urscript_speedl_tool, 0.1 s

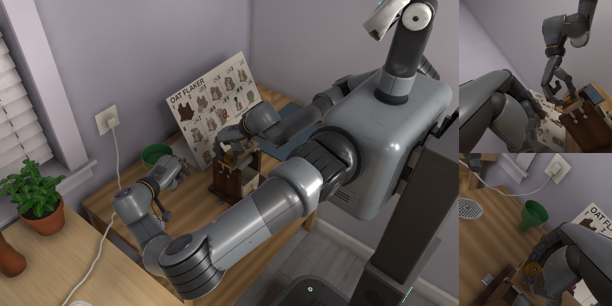R -5 900 913, 0 100 -1, -89 0 46, 22, tips 17 28 123, 25 67 124, 6 67 123, -13 40 65. L -128 845 791, 33 74 58, -36 67 -65, 0, tips 23 -44 80, 24 -48 124, 6 -44 75, -13 -40 67. Base. Camera 1090, 0 69 72, 100 0 0

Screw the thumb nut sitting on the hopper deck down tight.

speedl(in_tool([-0.006, -0.004, 0.001, 0.01, 0.00, -1.05]), a=5) # right
rq_move(166) # right
set_thumb([-0.001, -0.023, 0.003]) # right
set_index([0.000, 0.000, 0.000]) # right
set_middle([0.000, 0.000, 0.000]) # right
set_ring([0.000, 0.000, 0.000]) # right
speedl(in_tool([0.000, 0.000, 0.000, 0.00, 0.00, 0.00]), a=5) # left
rq_move(255) # left
set_thumb([0.000, 0.000, 0.000]) # left
set_index([0.000, 0.000, 0.000]) # left
set_middle([0.000, 0.000, 0.000]) # left
set_ring([0.000, 0.000, 0.000]) # left
set_base([0.000, 0.000, 0.00])
